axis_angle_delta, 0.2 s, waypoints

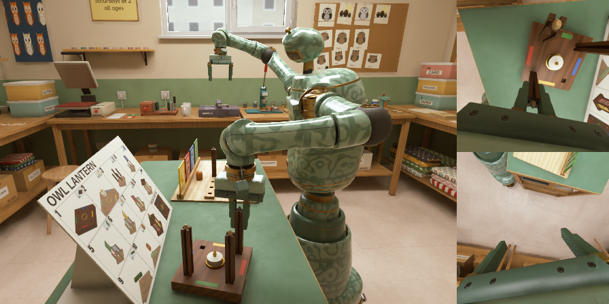R 504 -341 396, 1 2 -100, 82 57 2, 110. L 329 611 113, 1 0 -100, 99 -12 1, 17. Base. Camera 289 1186 481, 11 -94 -31, -99 -11 0

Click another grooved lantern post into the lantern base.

right position: 0.1 0.0 -0.1
left position: 0.0 0.0 -0.8; rotation: -0.05 -0.70 -0.71 0.1; gripper: 0.0
base: 0.0 0.0 0.0
